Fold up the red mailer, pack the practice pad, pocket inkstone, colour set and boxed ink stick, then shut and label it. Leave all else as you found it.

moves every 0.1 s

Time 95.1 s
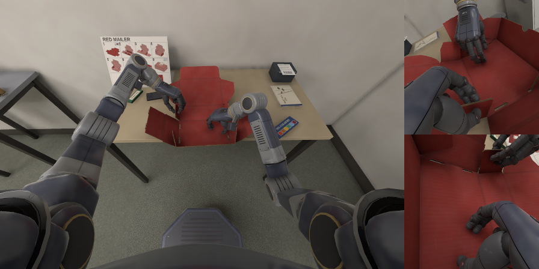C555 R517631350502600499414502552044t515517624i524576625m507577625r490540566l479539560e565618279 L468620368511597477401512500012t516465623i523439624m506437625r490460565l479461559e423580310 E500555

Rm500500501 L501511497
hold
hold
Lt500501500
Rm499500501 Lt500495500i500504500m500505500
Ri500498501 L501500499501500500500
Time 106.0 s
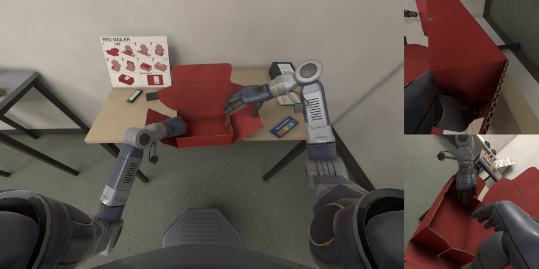C555 R536601348476596513403476498096t515488623i521605624m504605626r487599623l472595607e591601286 L471628354493562578400500491000t513459623i522447625m505447625r490457556l478458551e424626249 E500555

Ri500501500r500508498l500510495
Rr500504499
Rl500504498
hold
R508498501501500501500t500512502i500493502m500492500r500491500l500495503
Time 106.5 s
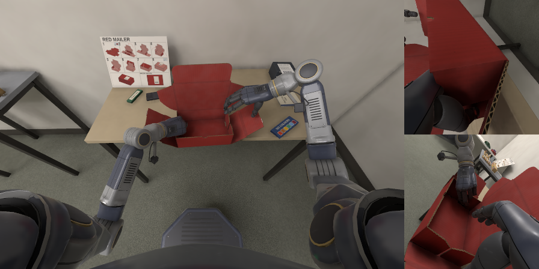C555 R537600348476596513403476498096t515488623i521606624m504606625r487607621l472604602e591601286 L471628354493562578400500491000t513459623i522447625m505447625r490457556l478458551e424626249 E500555

R527494503504500502500t500517501i500488501m500488500r500488500l500491504
R542496504506500506500t500515501i500488501m500488500r500488500l500491504
R548505503503500511500t500511500i500490500m500488500r500488500l500492503
R548513502500500515500t500510500i500490500m500488500r500488500l500492503e508504486
R547515501499500516500t500506500i500490500m500488500r500488500l501489502e508501489 L499505501
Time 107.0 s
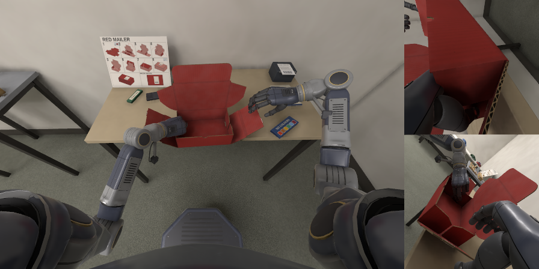C555 R559603350458589517409458497062t515510625i521587626m504586625r487586621l472590608e595602280 L471628354493562578400500491000t513459623i522447625m505448625r490457556l478458551e424626249 E500555

R545517500499500517500t500505500i500491500m500495500r500495500e506499494
R541519501499500517500i500497500m500496500r500496500l500495500
R532522501498500516500t500502500m500499500
R518526501498500514500t500511499i500496499m500496499
R505525500499500510500t500501500i500499500m500499500
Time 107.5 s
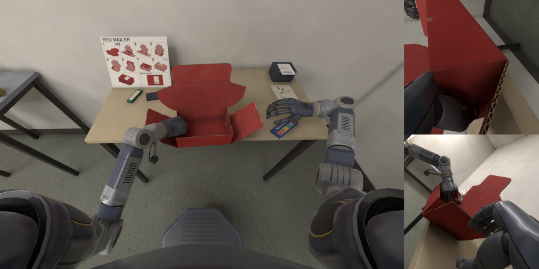C555 R575614350433573515426433498048t515517624i521580625m504580625r487581621l472583609e596601280 L471628354493563578400500491000t513459623i522447625m505448625r490457556l478458551e424625249 E500555

R495516499500500505500
R489509498500500502500i500501500
R486506499
R485504499
R485504499 Lt504466481i497520490
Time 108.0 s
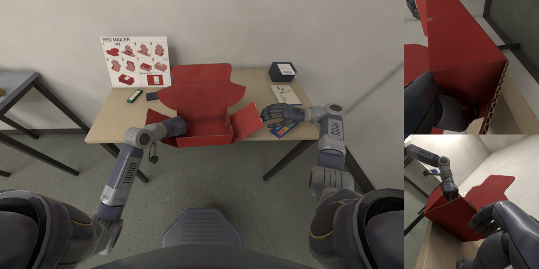C555 R569619350431570516429430498051t515514625i521580625m504580625r487581621l472583609e593605279 L471628354493563578400500491000t513459623i522447625m505448625r490457556l478458551e424625249 E500555

R488503498
hold
Li496517491m499518489
R499499500
hold
